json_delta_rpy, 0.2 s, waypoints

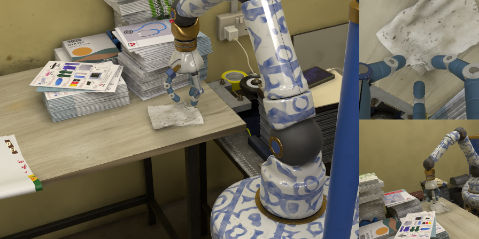R 413 -273 807, 0 1 -100, 82 -57 -1, 41, tips 0 -30 146, 24 14 146, -24 14 146. Camera -121 1049 1648, 33 -77 -54, -93 -37 -4

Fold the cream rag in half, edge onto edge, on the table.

{"arm": {"position": {"x": 6.3, "y": 5.8, "z": 11.8}, "rotation": {"roll": 0.1, "pitch": 0.5, "yaw": -8.0}, "grip": 0.50, "thumb": {"thumb_x": 0.0, "thumb_y": -16.0, "thumb_z": 0.0}, "index": {"index_x": 15.0, "index_y": 9.0, "index_z": 0.0}, "middle": {"middle_x": -15.0, "middle_y": 8.0, "middle_z": 0.0}}}
